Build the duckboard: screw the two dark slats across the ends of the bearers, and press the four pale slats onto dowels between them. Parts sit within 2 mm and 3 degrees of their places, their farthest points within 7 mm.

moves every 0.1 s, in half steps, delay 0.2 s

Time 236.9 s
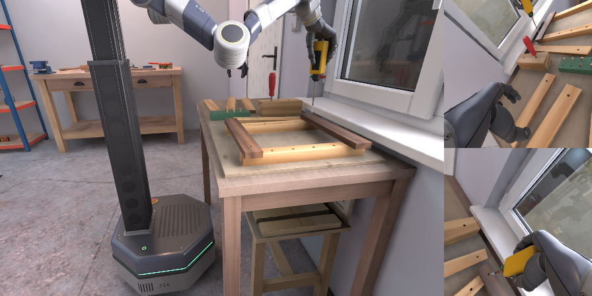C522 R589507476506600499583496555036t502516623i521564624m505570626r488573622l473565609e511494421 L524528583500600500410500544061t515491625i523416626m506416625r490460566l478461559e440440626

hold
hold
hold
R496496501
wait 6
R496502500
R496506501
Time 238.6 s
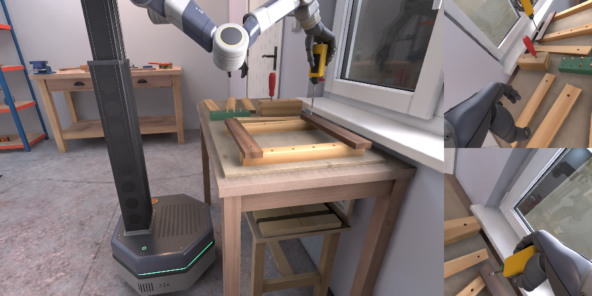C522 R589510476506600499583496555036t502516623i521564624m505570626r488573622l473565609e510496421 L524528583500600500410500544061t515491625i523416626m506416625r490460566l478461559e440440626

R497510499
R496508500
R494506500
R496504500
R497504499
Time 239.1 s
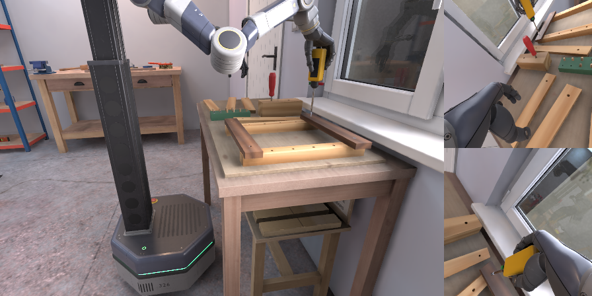C522 R589513476505600499584496555036t502516623i521564624m505570626r488573622l473565609e508498421 L524528583500600500410500544061t515491625i523416626m506416625r490460566l478461559e440440626

R499504498
R501502497
R501500497
R499500498
hold
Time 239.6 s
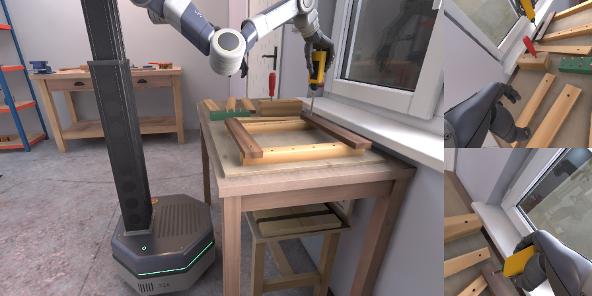C522 R589515476506600499583496555036t502516623i521564624m505570626r488573622l473565609e508498421 L524528583500600500410500544061t515491625i523416626m506416625r490460566l478461559e440440626

hold
hold
hold
hold
hold
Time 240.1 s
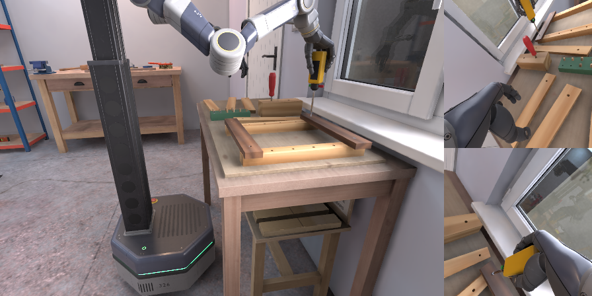C522 R589515476506600499583496555036t502516623i521564624m505570626r488573622l473565609e508498422 L524528583500600500410500544061t515491625i523416626m506416625r490460566l478461559e440440626

hold
R497504499
R499512498
R499516496
R499520496501500502500
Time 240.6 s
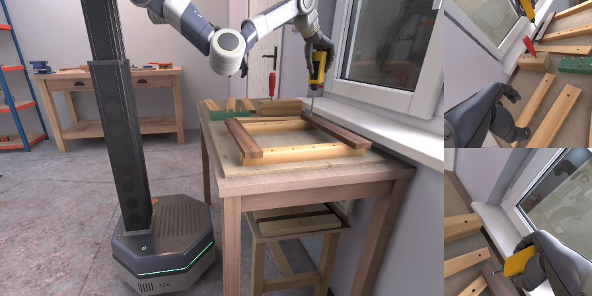C522 R589515476506600499583496555035t501516623i521564624m505569626r488573622l473565609e508498422 L524528583500600500410500544061t515491625i523416626m506416625r490460566l478461559e440440626

R499522496
hold
R499520496
R499520496
hold
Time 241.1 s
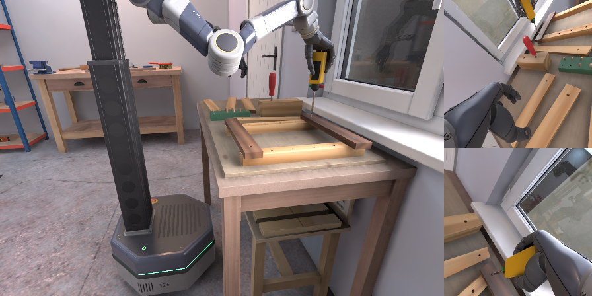C522 R590516476507600499583495555034t498516622i521562624m505569625r488574622l473565609e508499422 L524528583500600500410500544061t515491625i523416626m506416625r490460566l478461559e440440626

R497522497
hold
Rt510519499i500495499m499493498
hold
R497520497
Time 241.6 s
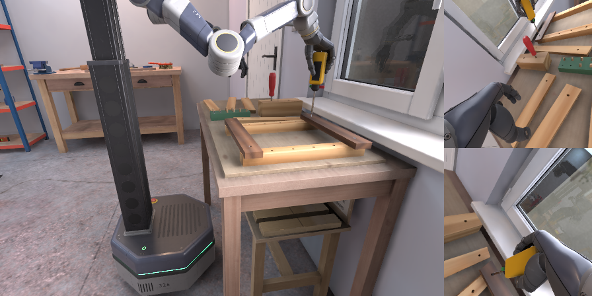C522 R590516476507600499583495555034t497516622i521562624m505569625r488574622l473565609e507499422 L524528583500600500410500544061t515491625i523416626m506416625r490460566l478461559e440440626

R497522497t511519499
hold
Rt512519499
hold
hold
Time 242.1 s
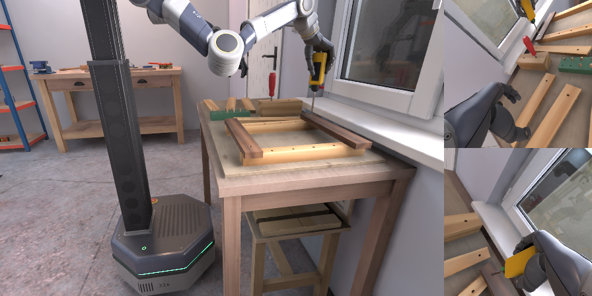C522 R590517476507600499583495555035t499516622i522562624m505569625r488574622l473565609e507499422 L524528583500600500410500544061t515491625i523416626m506416625r490460566l478461559e440440626

Rt512520499
R498520494
hold
R497520497
R497520497t512520498
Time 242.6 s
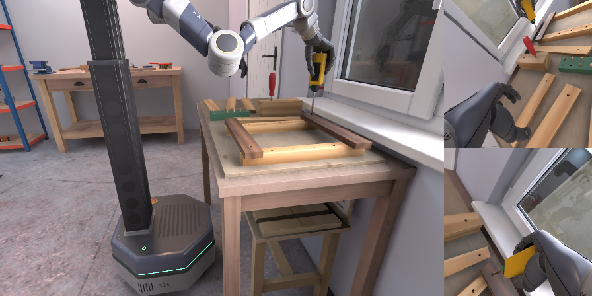C522 R590517476506600499583495556035t500516622i522563624m505569625r488574622l473565609e507499422 L524528583500600500410500544061t515491625i523416626m506416625r490460566l478461559e440440626

R497520497
hold
R497522497
Rt513520498
hold
